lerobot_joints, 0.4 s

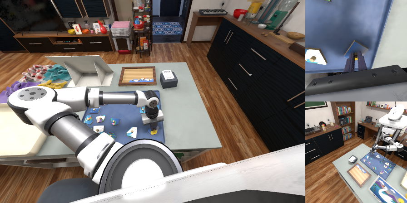R joints -54 102 107 142 82 71 -85, 475 -71 28, -24 -1 -97, 5 -100 0, 11. Torso joints 627. Base. Camera 242 -16 610, 59 -13 -80, -21 -98 0
{"j1.pos": -54.2, "j2.pos": 101.5, "j3.pos": 107.0, "j4.pos": 141.9, "j5.pos": 81.8, "j6.pos": 71.0, "j7.pos": -85.1, "grip.pos": 10, "t1.pos": 627.1, "forward.pos": 0.0, "left.pos": 0.0, "turn_left.pos": 0.0}

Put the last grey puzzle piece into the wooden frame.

{"j1.pos": -54.9, "j2.pos": 102.6, "j3.pos": 104.7, "j4.pos": 142.1, "j5.pos": 79.4, "j6.pos": 71.7, "j7.pos": -84.7, "grip.pos": 0, "t1.pos": 627.1, "forward.pos": 0.1, "left.pos": 0.0, "turn_left.pos": 0.0}
